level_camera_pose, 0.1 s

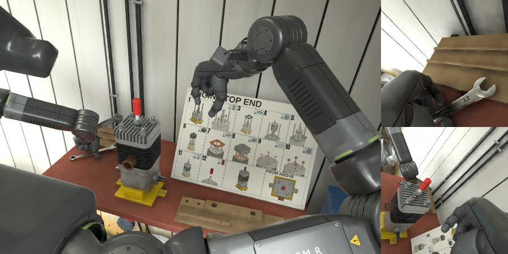R 47 280 555, -11 98 14, -61 -18 78, 20, tips 16 22 124, 15 71 125, 6 43 74, -10 40 66, -22 39 59. L -312 637 827, 9 99 5, 51 0 -86, 10, tips 17 -29 107, 17 -65 108, 6 -43 74, -10 -40 66, -22 -40 59. Base. Camera 633, 3 52 85, 100 -5 0
R512570389489598514439482578020t500500500i500500500m500500500r500500500l500500500 L422659457509599505551500414010t500500500i500500500m500500500r500500500l500500500 B500500500

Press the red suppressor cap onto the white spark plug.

Rl501500499 L422659457509599505551500414005t500497500i501505500m500499500r500500499
